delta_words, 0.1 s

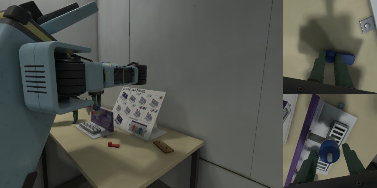R -269 206 899, 0 100 0, -17 0 -99, 47. L -491 351 1095, 0 100 -1, 11 -1 -99, 18. Base. Camera 376, 0 14 99, 100 -1 0

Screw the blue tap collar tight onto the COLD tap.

R down 1 ccw 23 open 1 L down 1 close 17 B500500500
